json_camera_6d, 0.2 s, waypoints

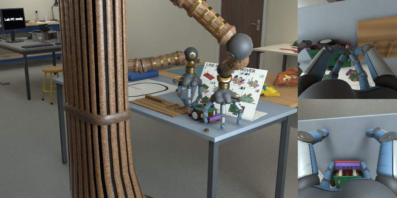R 394 117 2034, 1 96 27, -99 -4 16, 152, tips 0 -86 179, 86 0 179, 0 86 179, -86 0 179. L 234 25 2170, 0 96 27, -98 -5 21, 18, tips 0 18 178, 18 -2 178, -3 -19 178, -19 2 178. Base. Camera 1467, -1 -96 -27
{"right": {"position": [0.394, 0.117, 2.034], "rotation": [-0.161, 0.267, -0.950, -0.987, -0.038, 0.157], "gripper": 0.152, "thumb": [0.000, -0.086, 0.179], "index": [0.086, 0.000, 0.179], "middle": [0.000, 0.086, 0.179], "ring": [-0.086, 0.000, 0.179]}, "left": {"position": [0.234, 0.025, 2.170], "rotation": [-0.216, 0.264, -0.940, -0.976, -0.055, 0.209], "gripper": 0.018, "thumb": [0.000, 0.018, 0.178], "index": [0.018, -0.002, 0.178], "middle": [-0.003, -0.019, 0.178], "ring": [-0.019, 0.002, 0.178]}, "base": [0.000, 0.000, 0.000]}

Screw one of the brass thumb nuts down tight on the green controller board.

{"right": {"position": [0.394, 0.116, 2.034], "rotation": [-0.169, 0.269, -0.948, -0.986, -0.040, 0.164], "gripper": 0.152, "thumb": [0.000, -0.086, 0.179], "index": [0.086, 0.000, 0.180], "middle": [0.000, 0.085, 0.179], "ring": [-0.086, 0.000, 0.180]}, "left": {"position": [0.234, 0.023, 2.170], "rotation": [-0.832, 0.153, -0.532, -0.554, -0.224, 0.802], "gripper": 0.003, "thumb": [0.000, 0.007, 0.172], "index": [0.004, 0.003, 0.170], "middle": [0.004, -0.002, 0.168], "ring": [-0.002, -0.004, 0.169]}, "base": [0.000, 0.000, 0.000]}
